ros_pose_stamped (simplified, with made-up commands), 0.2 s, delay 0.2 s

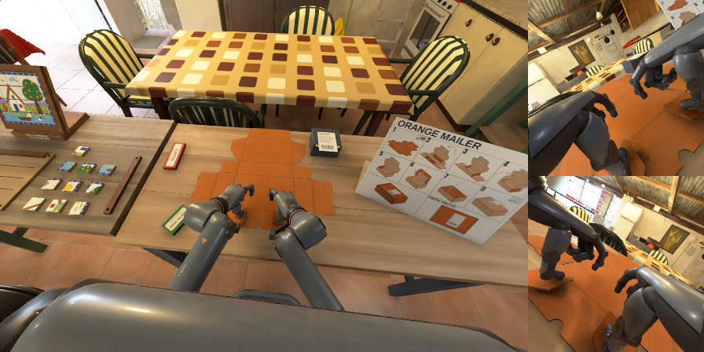R 439 0 30, 19 24 -95, 94 24 25, 36, tips 17 10 113, 27 81 113, 6 44 75, -13 40 66. L 449 109 32, 21 -25 -95, -94 22 -26, 36, tips 17 -10 112, 27 -81 113, 6 -44 75, -13 -40 66. Base. Head 6 54. Camera 122 7 668, 58 6 -81, 11 -99 0
right_pose: {position: {x: 0.4391, y: -0.0001, z: 0.0301}, orientation: {x: 0.595, y: 0.788, z: 0.155, w: 0.001}}
right_gripper: {position: 0.0365}
right_thumb: {thumb_x: 0.0166, thumb_y: 0.0096, thumb_z: 0.1127}
right_index: {index_x: 0.0270, index_y: 0.0814, index_z: 0.1131}
right_middle: {middle_x: 0.0056, middle_y: 0.0437, middle_z: 0.0753}
right_ring: {ring_x: -0.0131, ring_y: 0.0401, ring_z: 0.0665}
left_pose: {position: {x: 0.4491, y: 0.1086, z: 0.0322}, orientation: {x: -0.602, y: 0.782, z: -0.164, w: 0.008}}
left_gripper: {position: 0.0364}
left_thumb: {thumb_x: 0.0168, thumb_y: -0.0095, thumb_z: 0.1123}
left_index: {index_x: 0.0270, index_y: -0.0811, index_z: 0.1133}
left_middle: {middle_x: 0.0056, middle_y: -0.0437, middle_z: 0.0753}
left_ring: {ring_x: -0.0131, ring_y: -0.0400, ring_z: 0.0662}
base: {forward: 0.0000, left: 0.0000, turn_left: 0.000}
head: {pan: 0.107, tilt: 0.948}

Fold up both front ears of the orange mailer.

right_pose: {position: {x: 0.4497, y: -0.0054, z: 0.0455}, orientation: {x: 0.570, y: 0.809, z: 0.148, w: 0.004}}
right_gripper: {position: 0.0356}
right_thumb: {thumb_x: 0.0166, thumb_y: 0.0105, thumb_z: 0.1126}
right_index: {index_x: 0.0269, index_y: 0.0814, index_z: 0.1131}
right_middle: {middle_x: 0.0056, middle_y: 0.0444, middle_z: 0.0749}
right_ring: {ring_x: -0.0130, ring_y: 0.0399, ring_z: 0.0663}
left_pose: {position: {x: 0.4593, y: 0.1146, z: 0.0489}, orientation: {x: -0.572, y: 0.806, z: -0.155, w: 0.008}}
left_gripper: {position: 0.0347}
left_thumb: {thumb_x: 0.0169, thumb_y: -0.0105, thumb_z: 0.1123}
left_index: {index_x: 0.0269, index_y: -0.0815, index_z: 0.1130}
left_middle: {middle_x: 0.0056, middle_y: -0.0444, middle_z: 0.0748}
left_ring: {ring_x: -0.0131, ring_y: -0.0400, ring_z: 0.0661}
